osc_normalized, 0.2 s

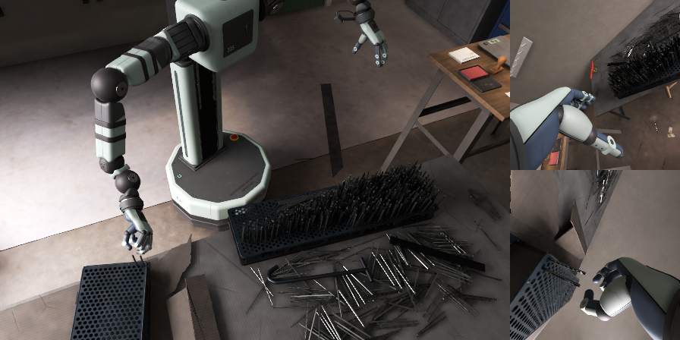R 396 -686 153, 30 -81 -50, 95 29 10, 8, tips 15 24 91, 15 54 92, 6 37 62, -8 34 55. L 504 220 409, 0 0 -100, -100 0 0, 81, tips 13 10 103, 18 -89 104, 3 -89 105, -11 -90 102. Base. Camera 987 -880 1161, -42 49 -76, 73 68 4

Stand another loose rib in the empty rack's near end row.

[-0.011, 0.031, 0.076, 0.000, 0.000, 0.000, 0.66, -0.007, -0.032, 0.003, -0.006, 0.034, 0.000, 0.000, 0.000, 0.000, 0.000, 0.000, 0.000, 0.000, 0.000, 0.000, 0.000, 0.000, 0.000, -1.00, 0.000, 0.000, 0.000, 0.000, 0.000, 0.000, 0.000, 0.000, 0.000, 0.000, 0.000, 0.000, 0.000, 0.000, 0.000]
